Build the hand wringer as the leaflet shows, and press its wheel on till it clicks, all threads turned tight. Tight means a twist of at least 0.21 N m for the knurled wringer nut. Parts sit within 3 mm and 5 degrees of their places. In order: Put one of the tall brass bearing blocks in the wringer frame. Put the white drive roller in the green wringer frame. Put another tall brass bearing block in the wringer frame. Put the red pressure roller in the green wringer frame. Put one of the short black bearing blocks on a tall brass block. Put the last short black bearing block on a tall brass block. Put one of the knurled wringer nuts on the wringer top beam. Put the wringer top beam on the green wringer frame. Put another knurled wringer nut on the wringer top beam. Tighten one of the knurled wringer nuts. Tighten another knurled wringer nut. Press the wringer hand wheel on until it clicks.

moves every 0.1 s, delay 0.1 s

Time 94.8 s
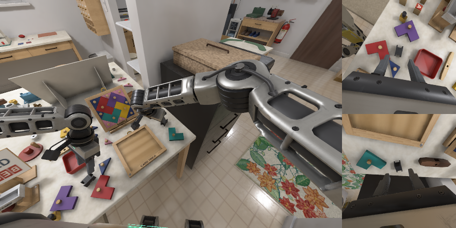C548 R485614346519591538411500545050e536534301 L421614288478591464415500553051e378535271 E504548

R500501500500500500492 L500501500500500500492
R503507503 L500508498
R506515507e504515499 L499516497
R508522510e502521498 L498522495
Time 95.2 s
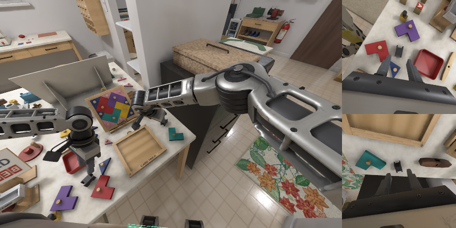C548 R487617347519591538411500545042e537537301 L421617287478591464415500553043e379536272 E504548

R509525511 L497525493
R507524510 L496523493
R504520508 L495519493
R502514506 L496514495
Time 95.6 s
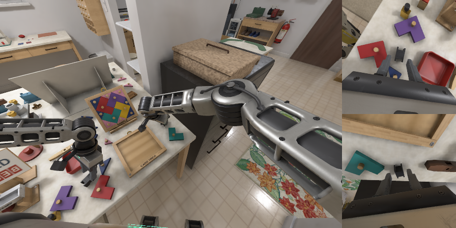C548 R489627352519591538411500545042e535545299 L419627284478591464415500553043e379539272 E504548

R502509504 L498510496
R501505502e501508498 L499505498
hold
hold
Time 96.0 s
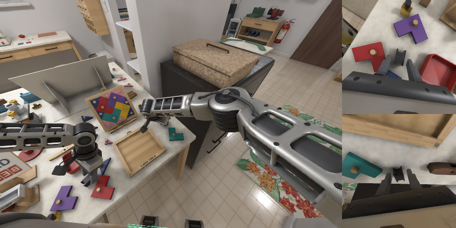C548 R490630353519591538411500545042e535548298 L418630283478591464415500553043e379540272 E504548

R501500500500500500460 L500500500500500500460
R501500500500500500460 L500500500500500500460
R500500500500500500466 L500500500500500500463
hold
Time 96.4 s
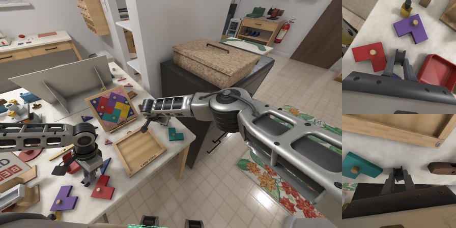C548 R490630353519591538411500545024e535548298 L418630283478591464415500553024e379540272 E504548

hold
R500500500
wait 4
R500492500 L500492500
R500483500 L500482500
R502472498 L501470501500501501500
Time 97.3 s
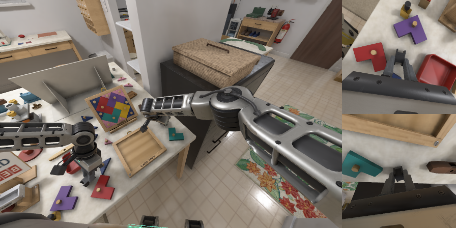C548 R490627353519591538410500545024e536546299 L418626283478591464415500553024e378538270 E504548

R506464495 L503462504500504501500
R518463487500498500500 L505463508500515500500
R529467478500495500500 L506468513500527500500e504490511
R536469472499494500500 L509470517500535500500
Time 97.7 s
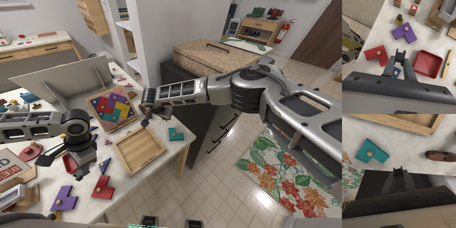C548 R497611347517590539409499541024e550533304 L420611286471591471429500570024e378534270 E504548

R541470469499494499500 L511469520499538500500
R543470467499494499500 L511469521499538501500
R543470466499494499500 L512469522500539501500
R543470467500494500500 L513469522500539500500
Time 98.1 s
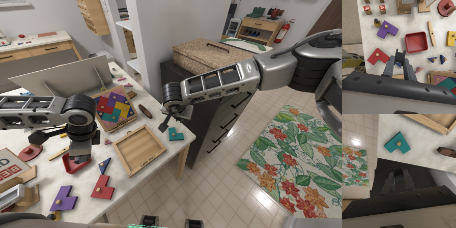C548 R515598333514591540405500532024e573520301 L425597295459591491479500598024e382530278 E504548

R544469468500494500500 L513469522500539500500e506485508
R545468472499494499500 L514469522500539500500e503483505
R545466476499494499500 L515469522500539500500
R546463481499494500500 L515469522500539500500
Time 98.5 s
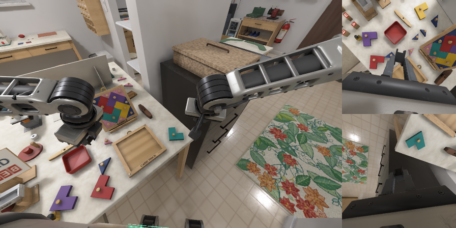C548 R534583321510590541403500523024e596509289 L431584305461591516537500593024e383523280 E504548

R547462486499494500500 L516470521500539500500
R547460491500494499500e547490445 L516469520500539500500
R546460494500494499500e541498444 L516469521500539500500
R542462495499494500500e534505447 L517469521500539500500
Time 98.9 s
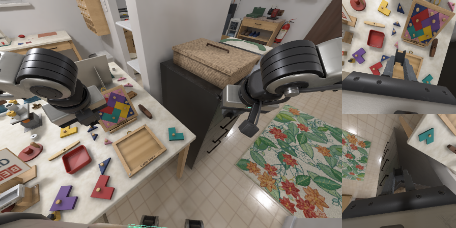C548 R553566316506590542401500514024e616506266 L438570314476591535582500557024e382519277 E504548

R538467495499495500500e526508454 L518469520500539500500
R529475497500496499500 L516471517500536500500
R519484498500498499500 L514475515500532500500
R509492500500499500500 L511482512500524500500
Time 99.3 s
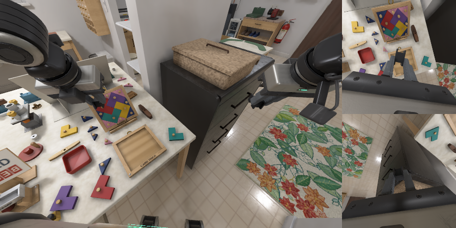C548 R566555314504591542400500508024e624509251 L446558321497591542600500507024e380517273 E504548

L507488507500516500500
L503494503500508500500
R500500500 L501498501
hold
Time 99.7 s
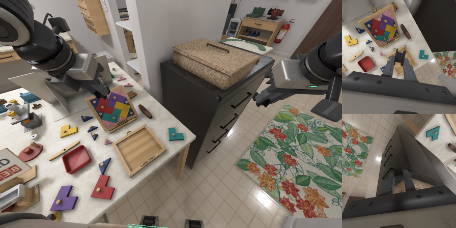C548 R567555314503591542400500508024e625510250 L447554323503591542600500493024e380516273 E504548

hold
hold
B500500502
B499500507
B497500513
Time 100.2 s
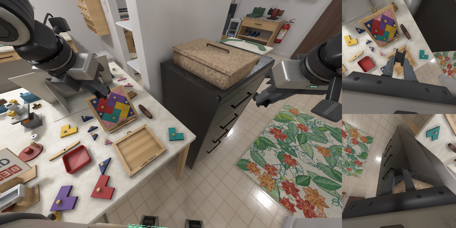C548 R567555314503591542400500508024e625510250 L448554323503591542600500493024e380516272 E504548

B494500519
B492500525
L499500499 B491500531
B490500536
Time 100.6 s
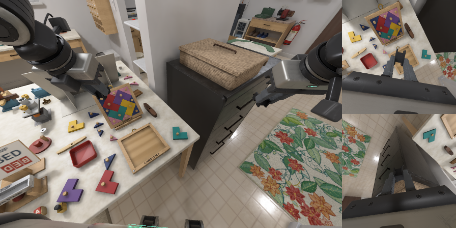C548 R567555314503591542400500508024e624510251 L448554323503591542600500493024e379516271 E504548

R499500501 B488499542
B487499547
B486499552
B484499557
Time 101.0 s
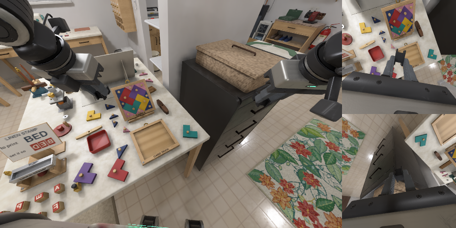C548 R567555314503591542400500508024e624510252 L447554323503591542600500493024e379517269 E504548

L499500500 B482499561
B481499565
B481499569
B480499573
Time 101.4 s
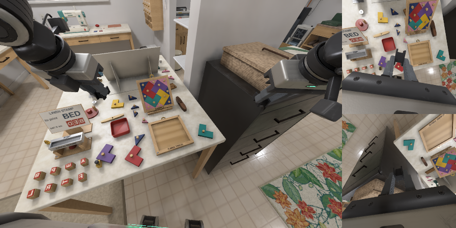C548 R567555314503591542400500508024e624510253 L447554323503591542600500493024e378517268 E504548

B479499576
B478498578
B477498581
R500500500 B477498583
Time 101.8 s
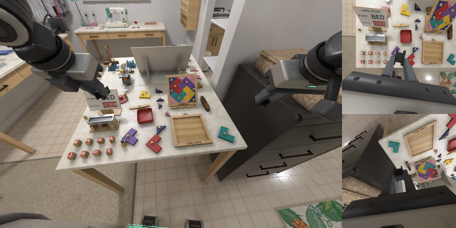C548 R567555314503591542400500508024e624510253 L447554323503591542600500493024e378517267 E504548

B477498584
B476498584
B476498585
L500499499 B476498586
